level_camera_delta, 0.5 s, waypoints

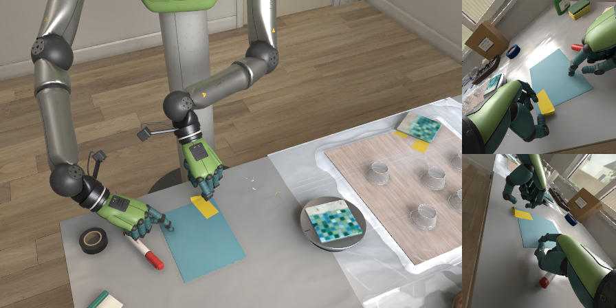R -221 850 619, 17 98 -4, 97 -18 -18, 0, tips 32 78 95, 28 110 121, 5 40 64, -10 37 59, -22 37 54. L -90 822 717, 1 100 -4, -53 4 85, 16, tips 17 -25 106, 17 -69 108, 6 -43 74, -10 -40 66, -21 -39 60. Camera 1598, -1 69 72, 100 2 0

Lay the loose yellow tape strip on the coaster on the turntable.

R498504500500500502500t501500499i499495502m500500500r500500500l500500500 L498500502499511499502t499503500i499497499m501500500r500500500l500500499
